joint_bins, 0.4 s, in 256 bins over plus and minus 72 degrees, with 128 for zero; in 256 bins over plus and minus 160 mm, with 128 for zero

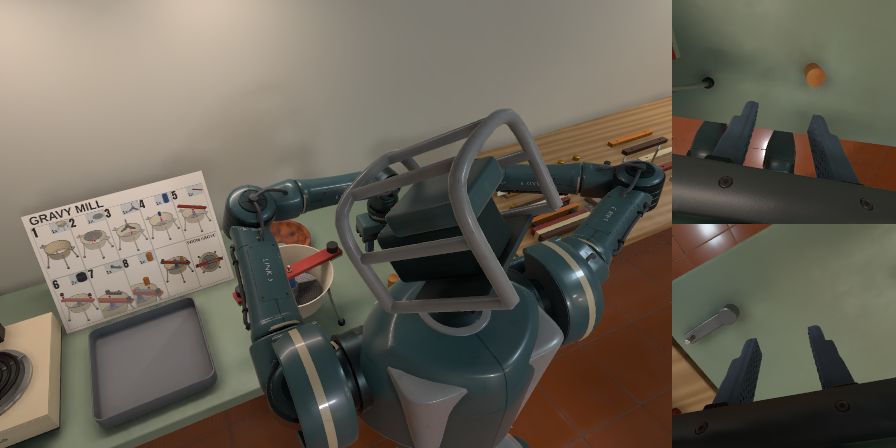R joints 119 71 -123 121 -85 80 58, 377 -312 109, 1 0 -100, 20 98 0, 45. L joints 110 0 -103 88 -69 79 -99, 392 -84 155, -1 0 -100, -6 -100 0, 48. Torso joints 400. Base. Camera -297 296 925, 71 -28 -65, -39 -92 -4

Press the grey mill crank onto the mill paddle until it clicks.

126 146 128 125 121 132 95 104 118 115 122 116 122 121 134 110 128 128 128 128
